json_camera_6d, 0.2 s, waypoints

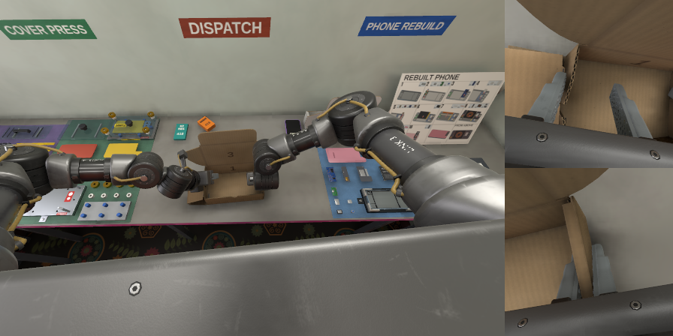R 32 39 798, -4 4 100, 100 -8 4, 9. L -168 34 750, 24 -3 97, 97 -8 -24, 52. Base. Head -6 60. Camera 733, 0 -50 -87
{"right": {"position": [0.032, 0.039, 0.798], "rotation": [-0.084, -0.996, 0.038, 0.996, -0.082, 0.043], "gripper": 0.009}, "left": {"position": [-0.168, 0.034, 0.750], "rotation": [-0.088, -0.996, -0.004, 0.967, -0.085, -0.240], "gripper": 0.052}, "base": [0.000, 0.000, 0.000], "head": [-0.099, 1.050]}

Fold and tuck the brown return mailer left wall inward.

{"right": {"position": [0.030, 0.041, 0.805], "rotation": [-0.077, -0.997, -0.004, 0.996, -0.078, 0.043], "gripper": 0.008}, "left": {"position": [-0.171, 0.026, 0.735], "rotation": [-0.088, -0.996, 0.017, 0.967, -0.090, -0.238], "gripper": 0.046}, "base": [0.000, 0.000, 0.000], "head": [-0.098, 1.050]}
